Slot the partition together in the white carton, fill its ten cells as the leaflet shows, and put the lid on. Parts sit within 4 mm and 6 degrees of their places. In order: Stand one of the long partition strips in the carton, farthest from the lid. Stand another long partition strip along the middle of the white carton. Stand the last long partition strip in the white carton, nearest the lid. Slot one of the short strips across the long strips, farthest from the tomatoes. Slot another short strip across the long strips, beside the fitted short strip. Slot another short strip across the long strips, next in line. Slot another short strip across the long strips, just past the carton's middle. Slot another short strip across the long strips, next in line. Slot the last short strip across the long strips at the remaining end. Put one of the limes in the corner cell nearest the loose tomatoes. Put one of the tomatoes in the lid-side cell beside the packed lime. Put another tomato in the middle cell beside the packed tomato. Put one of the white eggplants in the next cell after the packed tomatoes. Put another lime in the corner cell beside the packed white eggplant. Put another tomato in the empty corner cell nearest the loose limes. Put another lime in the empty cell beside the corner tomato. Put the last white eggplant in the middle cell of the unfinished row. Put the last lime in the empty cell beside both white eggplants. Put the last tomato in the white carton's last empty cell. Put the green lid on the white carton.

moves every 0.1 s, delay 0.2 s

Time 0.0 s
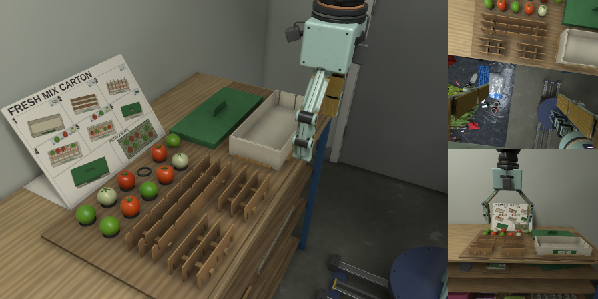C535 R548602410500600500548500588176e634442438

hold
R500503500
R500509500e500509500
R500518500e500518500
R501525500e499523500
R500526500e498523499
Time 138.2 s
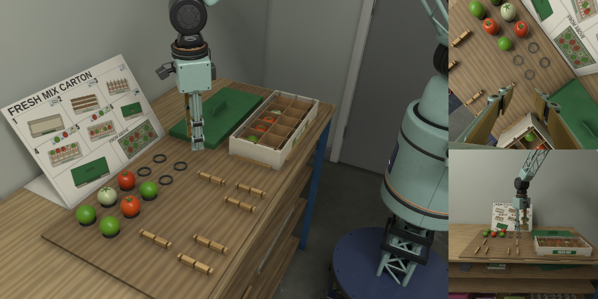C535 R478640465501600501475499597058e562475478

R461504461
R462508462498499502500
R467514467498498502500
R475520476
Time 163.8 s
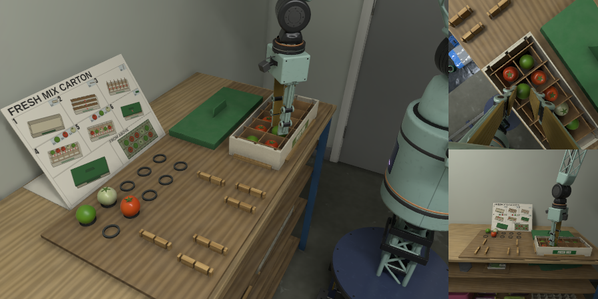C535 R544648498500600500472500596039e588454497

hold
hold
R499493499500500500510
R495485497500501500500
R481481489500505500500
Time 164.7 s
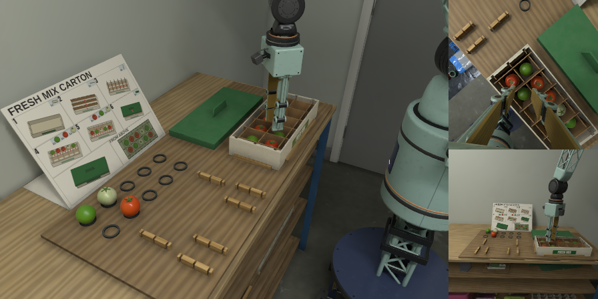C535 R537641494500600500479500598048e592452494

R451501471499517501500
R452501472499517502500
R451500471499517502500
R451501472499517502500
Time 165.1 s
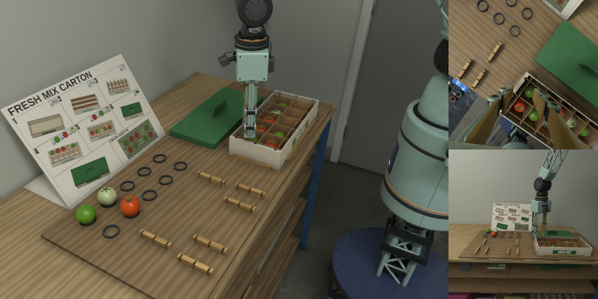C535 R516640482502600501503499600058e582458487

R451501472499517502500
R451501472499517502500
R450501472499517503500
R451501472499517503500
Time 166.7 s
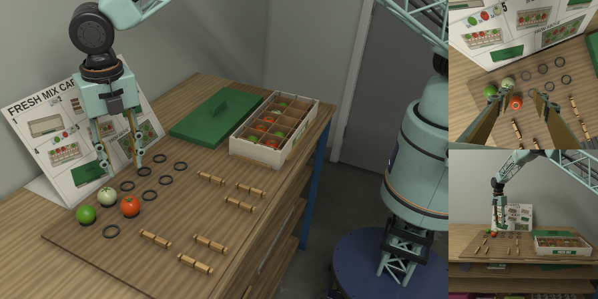C535 R434641435502600501587498549058e537509461

R491515495
R497508499
hold
hold
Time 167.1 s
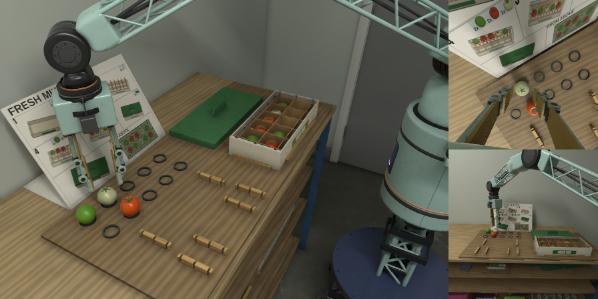C535 R424648430502600501592498539058e530522458

hold
hold
hold
hold
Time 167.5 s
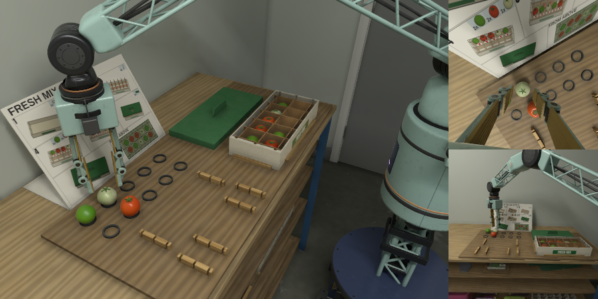C535 R424649430500600500592500539058e530521458

R500504500
R499508499
R499512499
R500512499
R500510500
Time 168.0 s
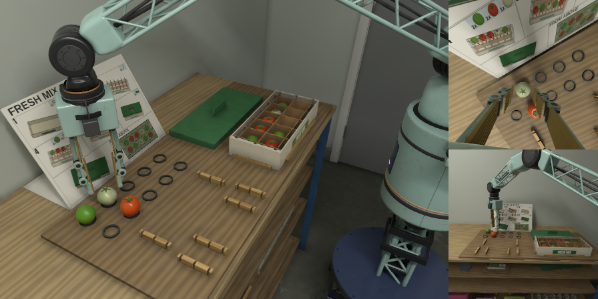C535 R424650430500600500592500539058e530522458

R500508500
hold
hold
hold
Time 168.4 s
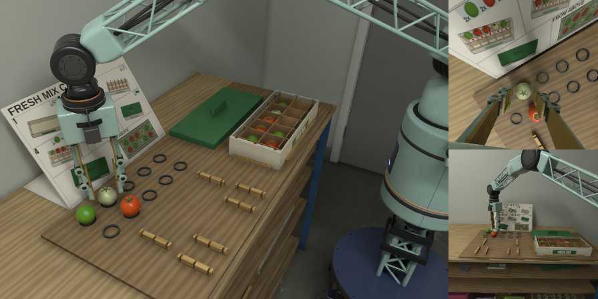C535 R424655430500600500592500539058e529524457

R500500500500500500477
hold
hold
hold
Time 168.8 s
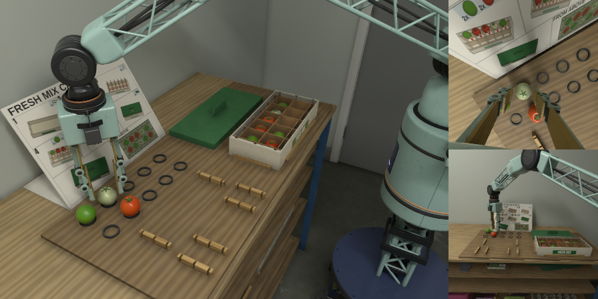C535 R424655430500600500592500539058e529524457

hold
hold
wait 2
R500491500
R500481501
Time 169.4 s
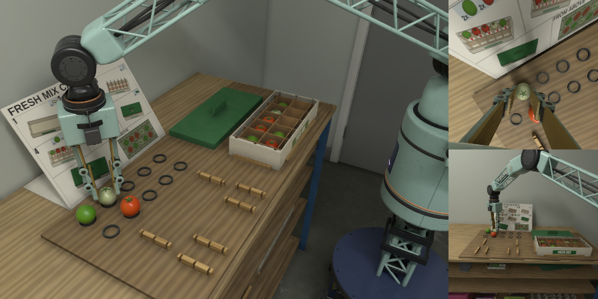C535 R424655430500600500592500539040e529524457

R505466503
R512460507
R525461516
R537472524
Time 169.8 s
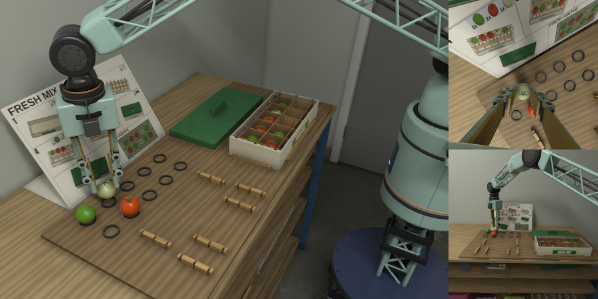C535 R424648430499600500592501539040e531519458

R544483529
R547489530
R548495531
R548498532
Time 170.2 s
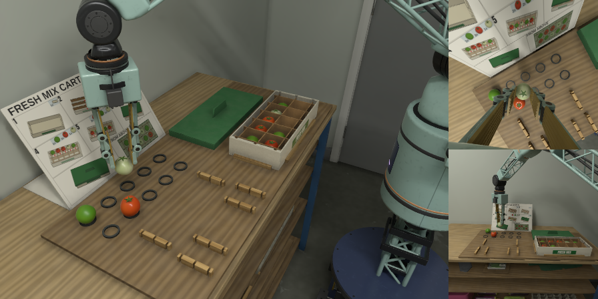C535 R439635439497600499592503539040e543498464

R548499531
R547500531
R548500531
R548500531
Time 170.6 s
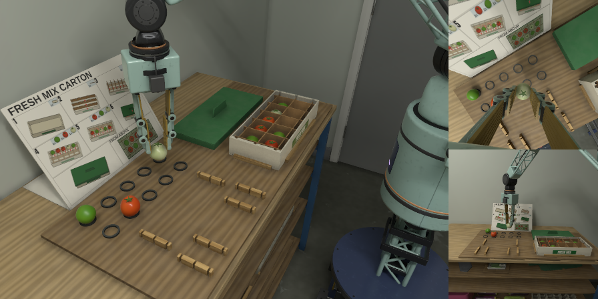C535 R459634452497600499592503539040e556481472

R548500531
R547500532
R547500531
R548500531
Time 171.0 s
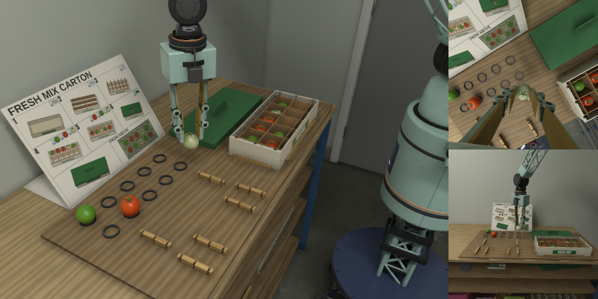C535 R479634465497600499592503539040e568469479

R548500531
R548500531
R547500531
R547500531
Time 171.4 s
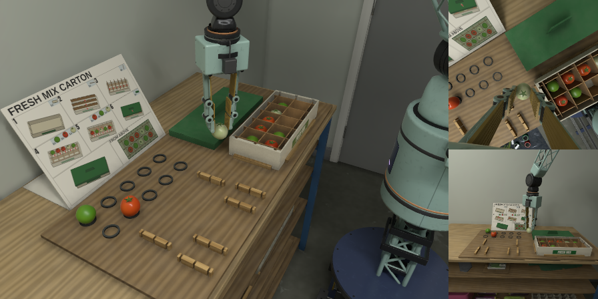C535 R500634478498600499592503539040e579460486

R547500531
R548500531
R548500531
R547500531
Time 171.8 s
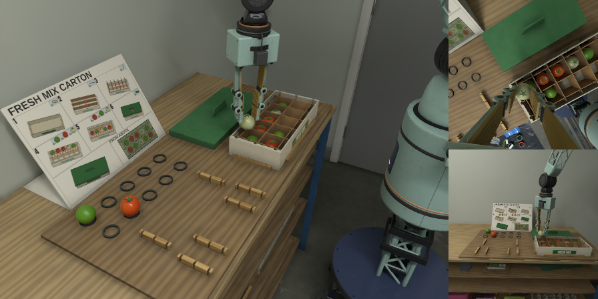C535 R520634491498600499592503539040e590453494

R546501531
R544502529
R536508523
R525515516
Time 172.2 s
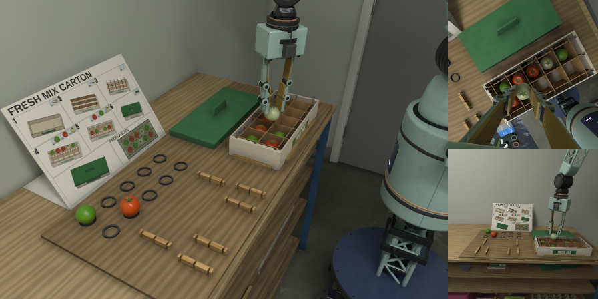C535 R540634505498600499592503539040e601447501

R512525509
R503529503
R499525500
R499517500
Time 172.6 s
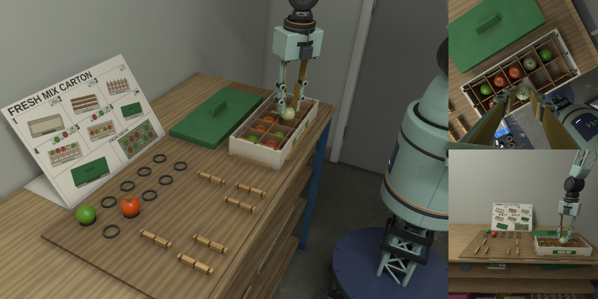C535 R552640512499600499592501539040e600448506

R500508500
R500502500500500501510
R501499500500500500509
hold
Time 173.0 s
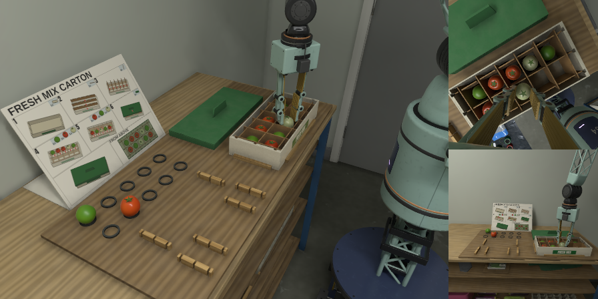C535 R552648512500600500592500539040e591453506

hold
hold
hold
R498492499500500500508
R494484496
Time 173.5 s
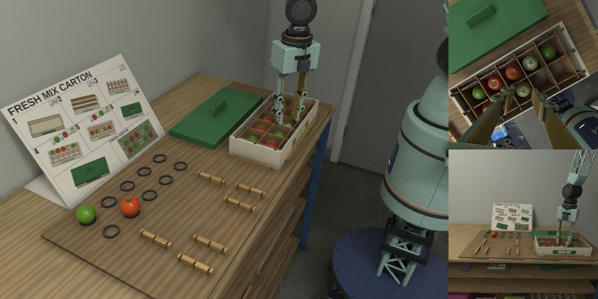C535 R552648512500600500592500539050e592452506

R481481486
R467485476
R457492468
R454497466
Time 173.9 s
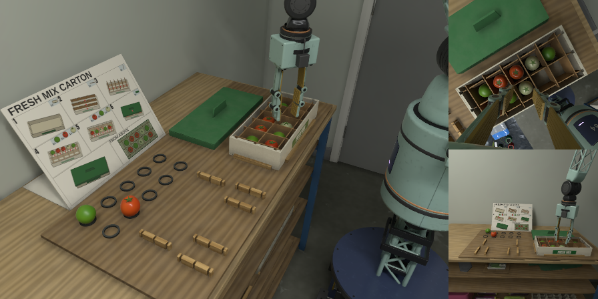C535 R549643510499600500592501539058e596450504

R452500466
R453501466
R453501465
R452501464
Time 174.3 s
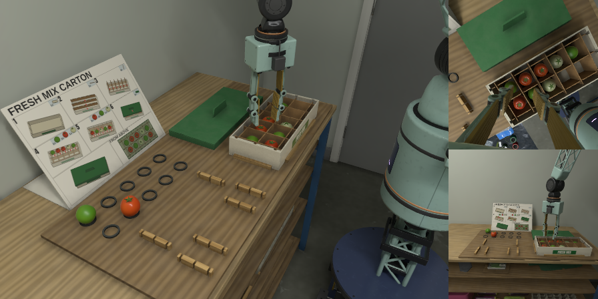C535 R529640496501600501592498539058e589454495

R453501465
R452501465
R452501466
R452501466
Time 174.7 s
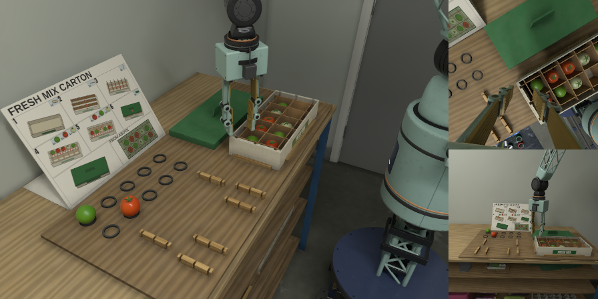C535 R510640482502600501592498539058e578461487

R453501465
R452501465
R452501465
R452502465
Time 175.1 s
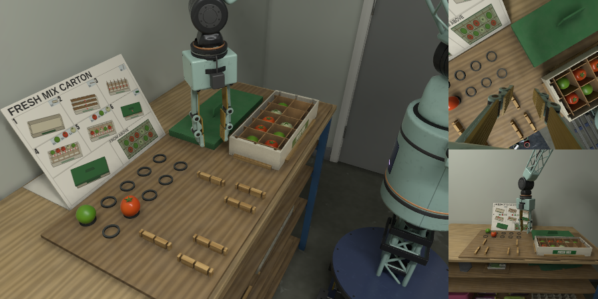C535 R490640467502600501592498539058e568469479

R453502466
R452501466
R452501466
R452502465
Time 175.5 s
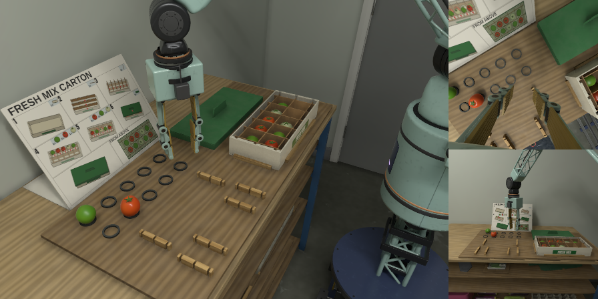C535 R470640453502600501592498539058e557480471

R452502465
R452502465
R453502465
R453503466
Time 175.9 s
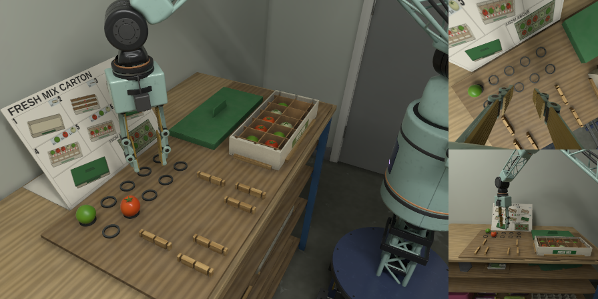C535 R449640438502600501592498539058e546495463

R453505467
R455508467
R460514470
R466521476
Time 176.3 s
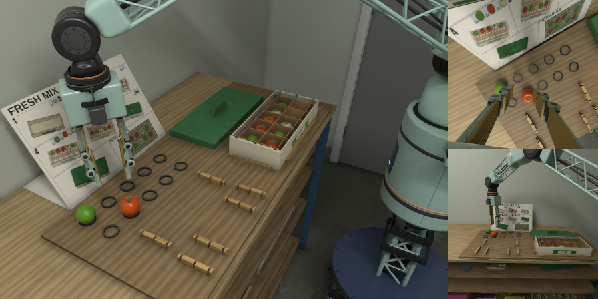C535 R430640424502600501592498539058e534515455

R478522486
R489518493
R496510497
hold
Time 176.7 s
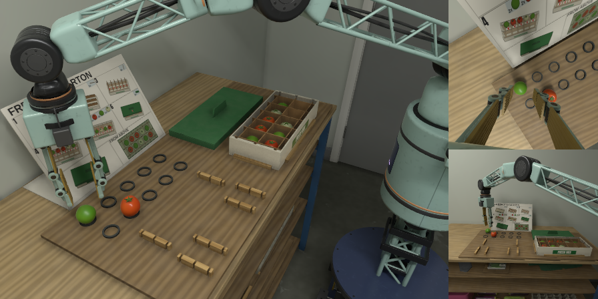C535 R416647414502600501592498539058e525539449

R500501500
hold
hold
hold
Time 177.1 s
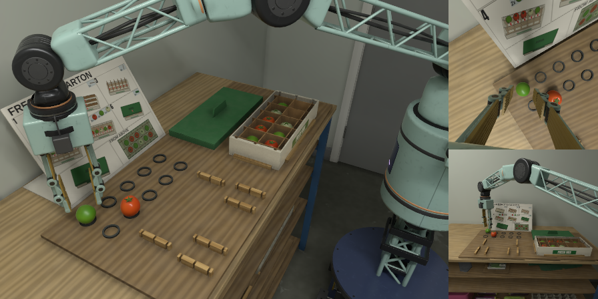C535 R415649414500600500592500539058e525540448

hold
R500504500
R499508499
R499512499
R499512499
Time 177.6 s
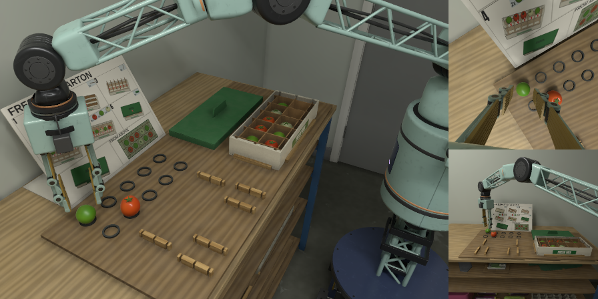C535 R415649414500600500592500539058e525539449

R500510500
R500508500
R500504500
hold
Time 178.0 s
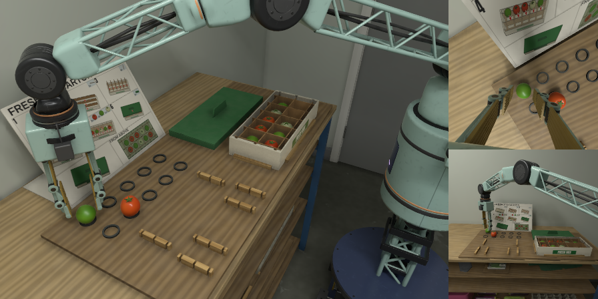C535 R415654413500600500592500539058e524542448

hold
R500500500500500500475
hold
hold
hold
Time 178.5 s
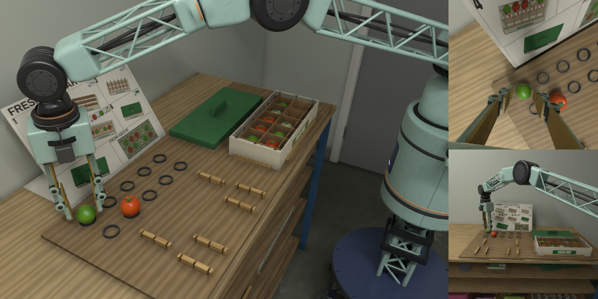C535 R415655413500600500592500539057e524542448

hold
hold
hold
hold
R500492500
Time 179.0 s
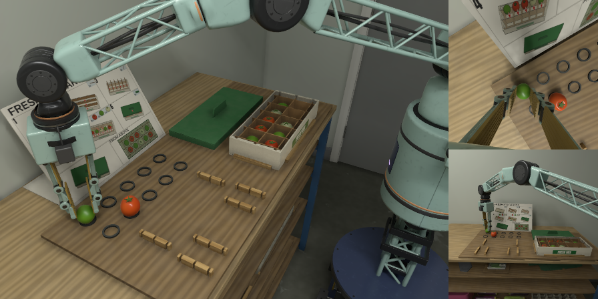C535 R415655413500600500592500539038e524542448

R501482500
R504467503
R509459507
R520462515
R528473522
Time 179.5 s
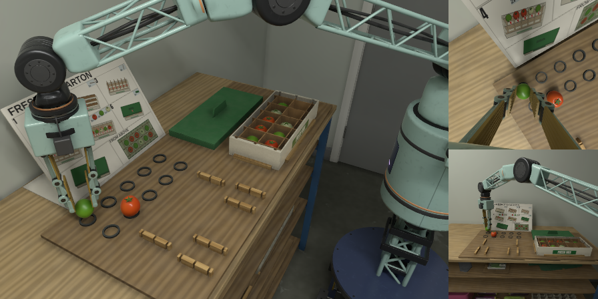C535 R415648414500600500592500539038e526538449

R535483528
R540487532
R543492534
R544495534
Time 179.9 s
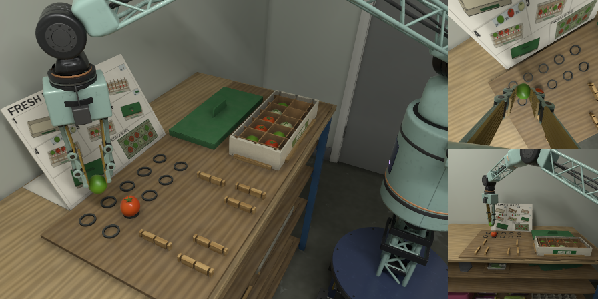C535 R426636422498600499592502539038e535514455

R543498534
R544499535
R544499534
R543499534
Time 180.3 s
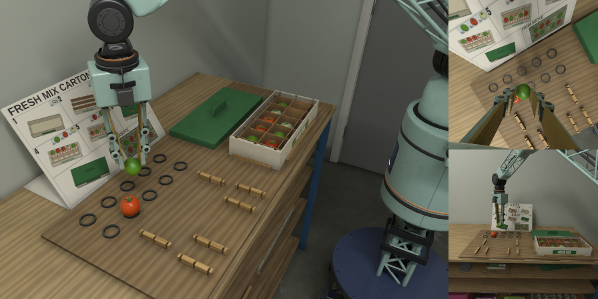C535 R445634437498600499592502539038e547493463

R543499535
R543499535
R543499534
R543500534
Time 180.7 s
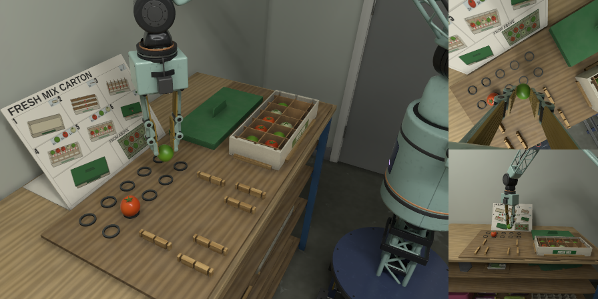C535 R464634451498600499592502539038e558479471

R544500534
R543500534
R543499534
R542500535
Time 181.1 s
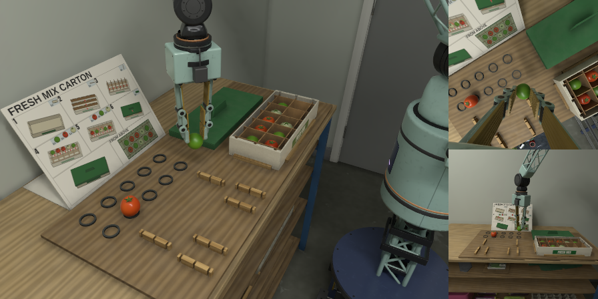C535 R483634466498600499592502539038e569468480

R543500535
R543500534
R544499534
R543499534
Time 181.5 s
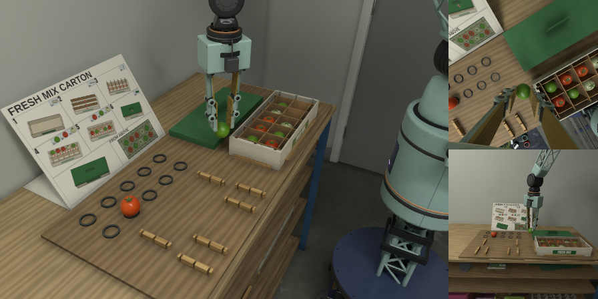C535 R501634480498600499592502539038e579460488

R542500535
R543500535
R543500534
R543500534
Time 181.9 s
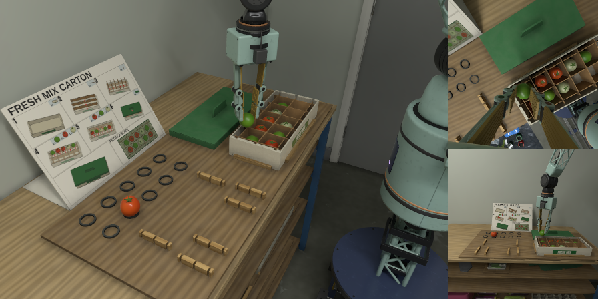C535 R520634495498600499592502539038e590453496

R543500534
R543500535
R542500534
R541501534
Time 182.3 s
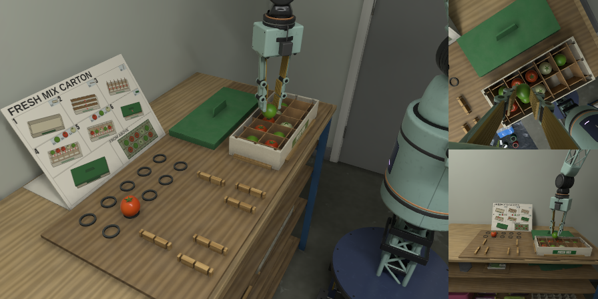C535 R539634509498600498592502539038e600448504

R535506528
R525512521
R513521512
R504528505
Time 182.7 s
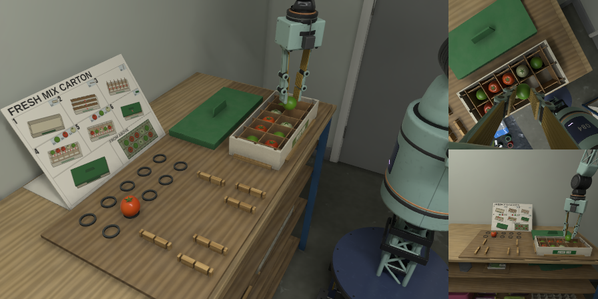C535 R556635523498600498592503539038e608445511

R499527501
R499520500
R500510500
R500504500500500501510
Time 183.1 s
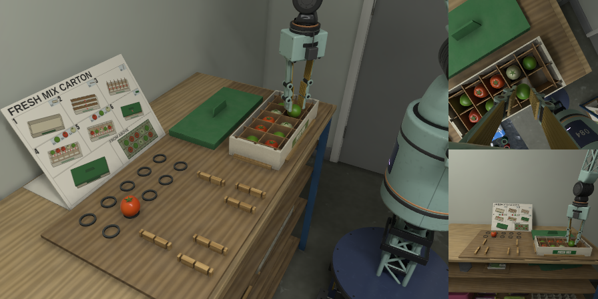C535 R560646526501600500592500539038e598450515

hold
hold
hold
hold
